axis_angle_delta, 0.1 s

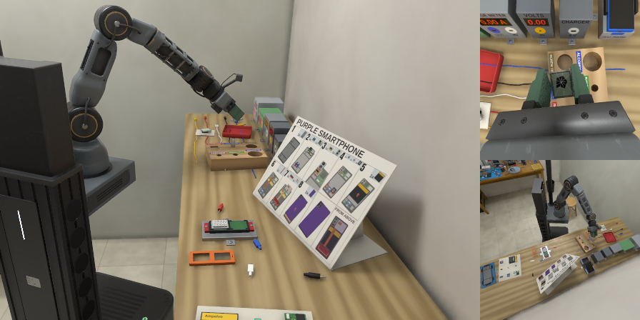R 412 -404 1021, 32 -65 -69, -84 -53 11, 33. Base. Camera -879 -784 1414, 89 25 -39, 29 -96 5

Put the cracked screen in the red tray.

position: 5.0 1.7 -0.9; rotation: 0.88 0.39 0.27 1.9; gripper: 2.6
base: 0.0 0.0 0.0
